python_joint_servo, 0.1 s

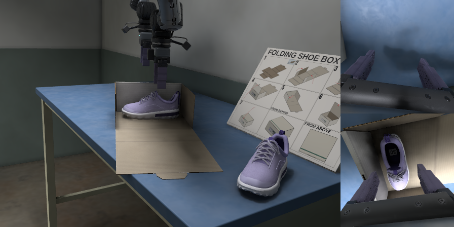R joints 2 27 -84 106 -24 -78 -79, 64 -25 128, 0 1 -100, 12 -99 -1, 84. L joints -44 60 -49 125 11 -56 68, 6 260 166, 0 0 -100, -11 99 0, 94. Torso joints 708. Base. Camera 30 -1165 328, 7 96 -26, 100 -5 5
right.servo_j([0.034, 0.463, -1.458, 1.845, -0.427, -1.364, -1.371])
right.gripper.move(0.084)
left.servo_j([-0.764, 1.054, -0.858, 2.185, 0.200, -0.973, 1.183])
left.gripper.move(0.094)
torso.move(0.708)
base.move(0.000, 0.000, 0.000)

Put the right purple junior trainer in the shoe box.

right.servo_j([-0.058, 0.536, -1.286, 1.952, -0.551, -1.398, -1.442])
right.gripper.move(0.094)
left.servo_j([-0.763, 1.052, -0.859, 2.185, 0.202, -0.975, 1.180])
